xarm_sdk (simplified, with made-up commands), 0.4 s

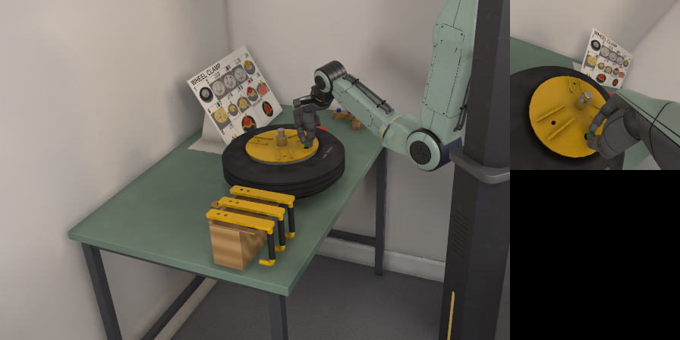R 567 154 897, 0 0 -100, 100 5 0, 0, tips 17 43 148, 24 69 150, 8 54 83, -13 50 75. Base. Camera -878 754 1647, 84 -25 -47, -33 -94 -8
arm.set_servo_cartesian([567.2, 153.8, 897.5, 179.8, 0.0, 92.7])
arm.set_gripper_position(0)
arm.move_thumb(17.0, 43.4, 148.4)
arm.move_index(23.9, 68.9, 149.8)
arm.move_middle(8.0, 54.0, 83.5)
arm.move_ring(-13.4, 50.2, 74.7)
base.move(0.0, 0.0, 0.0)

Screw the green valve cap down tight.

arm.set_servo_cartesian([567.0, 154.1, 898.0, 179.8, 0.0, 92.7])
arm.set_gripper_position(26)
arm.move_thumb(23.4, 39.9, 148.5)
arm.move_index(20.6, 73.6, 150.1)
arm.move_middle(8.0, 53.9, 82.7)
arm.move_ring(-13.4, 50.2, 74.3)
base.move(-0.2, 0.0, 0.0)
